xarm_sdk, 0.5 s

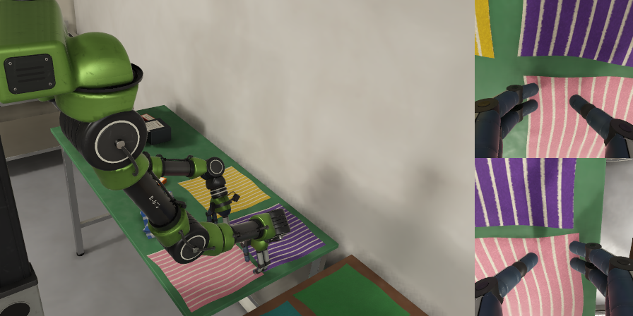R 580 -133 31, 0 0 -100, 1 -100 0, 40, tips 0 -29 146, 12 28 147, -12 28 147. L 575 65 32, 0 0 -100, 0 -100 0, 39, tips 0 29 145, 12 -27 147, -12 -27 147. Base. Camera -150 -887 1071, 54 66 -52, 80 -59 9
right.set_servo_cartesian([579.5, -133.1, 31.3, -180.0, 0.1, 0.5])
right.set_gripper_position(267)
right.move_thumb(0.0, -28.9, 145.5)
right.move_index(11.5, 27.7, 146.6)
right.move_middle(-11.5, 27.7, 146.6)
left.set_servo_cartesian([575.0, 65.2, 32.2, -179.9, 0.2, 0.2])
left.set_gripper_position(262)
left.move_thumb(0.0, 28.6, 145.5)
left.move_index(11.5, -27.4, 146.6)
left.move_middle(-11.5, -27.4, 146.6)
base.move(0.0, 0.0, 0.0)

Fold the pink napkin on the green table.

right.set_servo_cartesian([579.1, -132.9, 18.8, -180.0, 0.1, 0.6])
right.set_gripper_position(268)
right.move_thumb(0.0, -29.2, 145.6)
right.move_index(11.5, 27.4, 146.6)
right.move_middle(-11.5, 27.4, 146.6)
left.set_servo_cartesian([574.3, 65.3, 19.0, -179.9, 0.2, 0.2])
left.set_gripper_position(265)
left.move_thumb(0.0, 28.7, 145.2)
left.move_index(11.5, -27.7, 146.7)
left.move_middle(-11.5, -27.7, 146.7)
base.move(0.0, 0.1, 0.0)
